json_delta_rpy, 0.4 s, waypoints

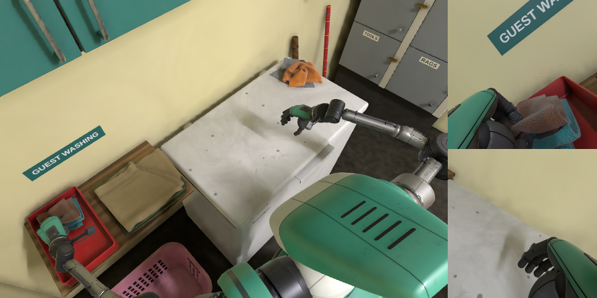R 494 -303 1001, 11 14 -98, 99 12 12, 49, tips 15 15 124, 21 79 125, 4 79 125, -13 80 122, -28 82 110. L 663 624 892, 54 7 -84, -82 -19 -54, 0, tips 16 -37 122, 16 -58 124, 7 -44 64, -10 -41 57, -21 -41 52. Base. Camera 5 263 1906, 50 -26 -83, -52 -85 -4

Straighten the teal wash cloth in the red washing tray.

{"right": {"position": {"x": 0.9, "y": 0.2, "z": 0.0}, "rotation": {"roll": 0.0, "pitch": 0.8, "yaw": -0.5}, "grip": 0.50, "thumb": {"thumb_x": 0.1, "thumb_y": 0.5, "thumb_z": 0.0}, "index": {"index_x": -0.1, "index_y": -0.8, "index_z": 0.0}, "middle": {"middle_x": 0.0, "middle_y": -0.2, "middle_z": 0.0}, "ring": {"ring_x": 0.1, "ring_y": -0.7, "ring_z": 0.0}, "little": {"little_x": 0.1, "little_y": -0.6, "little_z": 0.0}}, "left": {"position": {"x": -3.5, "y": -0.6, "z": -2.5}, "rotation": {"roll": 0.0, "pitch": 0.9, "yaw": 0.0}, "thumb": {"thumb_x": 5.0, "thumb_y": -36.0, "thumb_z": -20.0}, "index": {"index_x": 8.5, "index_y": 36.9, "index_z": -21.8}, "middle": {"middle_x": 0.0, "middle_y": -1.2, "middle_z": -1.3}, "ring": {"ring_x": -0.6, "ring_y": -2.6, "ring_z": -1.6}, "little": {"little_x": 0.0, "little_y": -1.1, "little_z": -1.0}}, "base": {"forward": 0.0, "left": 0.1, "turn_left": 0.0}}
